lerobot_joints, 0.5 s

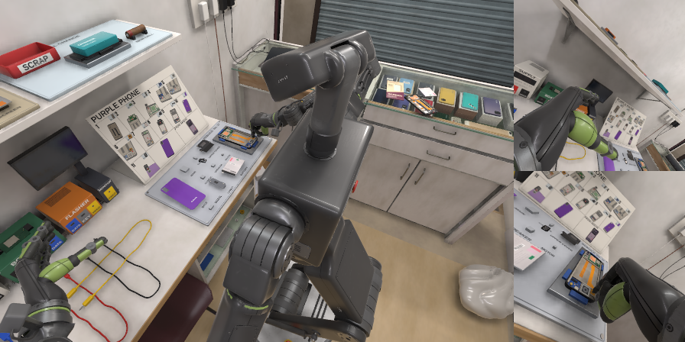R joints 39 96 -76 140 -5 -44 94, 372 -334 37, 32 -1 -95, 95 2 32, 0, tips 21 44 80, 17 48 125, 6 43 75, -10 40 66, -22 39 60. L joints -6 47 51 115 109 -68 45, 385 374 309, 29 -94 -18, -95 -28 -11, 96, tips 15 12 123, 21 -106 124, 4 -106 125, -13 -107 122, -28 -104 102. Torso joints 445. Base. Camera -57 413 773, 33 -58 -75, -88 -48 -1
{"right_j1.pos": 38.6, "right_j2.pos": 96.3, "right_j3.pos": -76.2, "right_j4.pos": 139.8, "right_j5.pos": -5.3, "right_j6.pos": -43.7, "right_j7.pos": 94.2, "right_grip.pos": 0, "right_thumb_x.pos": 21.0, "right_thumb_y.pos": 44.3, "right_thumb_z.pos": 80.4, "right_index_x.pos": 17.2, "right_index_y.pos": 48.0, "right_index_z.pos": 124.6, "right_middle_x.pos": 6.0, "right_middle_y.pos": 43.5, "right_middle_z.pos": 74.6, "right_ring_x.pos": -9.9, "right_ring_y.pos": 40.5, "right_ring_z.pos": 66.1, "right_little_x.pos": -22.1, "right_little_y.pos": 38.8, "right_little_z.pos": 60.2, "left_j1.pos": -5.6, "left_j2.pos": 47.1, "left_j3.pos": 50.6, "left_j4.pos": 114.5, "left_j5.pos": 109.1, "left_j6.pos": -68.1, "left_j7.pos": 44.6, "left_grip.pos": 100, "left_thumb_x.pos": 15.0, "left_thumb_y.pos": 12.0, "left_thumb_z.pos": 123.1, "left_index_x.pos": 21.1, "left_index_y.pos": -105.7, "left_index_z.pos": 124.2, "left_middle_x.pos": 4.0, "left_middle_y.pos": -106.2, "left_middle_z.pos": 125.3, "left_ring_x.pos": -12.6, "left_ring_y.pos": -106.9, "left_ring_z.pos": 121.5, "left_little_x.pos": -28.2, "left_little_y.pos": -104.4, "left_little_z.pos": 102.2, "t1.pos": 445.2, "forward.pos": 0.0, "left.pos": 0.0, "turn_left.pos": 0.0}

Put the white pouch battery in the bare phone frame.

{"right_j1.pos": 44.9, "right_j2.pos": 96.8, "right_j3.pos": -80.7, "right_j4.pos": 140.4, "right_j5.pos": -2.6, "right_j6.pos": -43.5, "right_j7.pos": 91.8, "right_grip.pos": 0, "right_thumb_x.pos": 21.1, "right_thumb_y.pos": 44.0, "right_thumb_z.pos": 79.9, "right_index_x.pos": 16.8, "right_index_y.pos": 48.0, "right_index_z.pos": 124.8, "right_middle_x.pos": 5.8, "right_middle_y.pos": 43.0, "right_middle_z.pos": 75.0, "right_ring_x.pos": -9.9, "right_ring_y.pos": 40.5, "right_ring_z.pos": 66.0, "right_little_x.pos": -22.8, "right_little_y.pos": 38.6, "right_little_z.pos": 60.8, "left_j1.pos": -5.7, "left_j2.pos": 47.1, "left_j3.pos": 50.6, "left_j4.pos": 114.5, "left_j5.pos": 109.0, "left_j6.pos": -68.1, "left_j7.pos": 44.6, "left_grip.pos": 100, "left_thumb_x.pos": 15.0, "left_thumb_y.pos": 11.9, "left_thumb_z.pos": 123.1, "left_index_x.pos": 21.1, "left_index_y.pos": -105.6, "left_index_z.pos": 124.2, "left_middle_x.pos": 4.0, "left_middle_y.pos": -106.2, "left_middle_z.pos": 125.3, "left_ring_x.pos": -12.6, "left_ring_y.pos": -106.9, "left_ring_z.pos": 121.5, "left_little_x.pos": -28.2, "left_little_y.pos": -104.4, "left_little_z.pos": 102.2, "t1.pos": 445.4, "forward.pos": -0.1, "left.pos": 0.0, "turn_left.pos": 0.0}
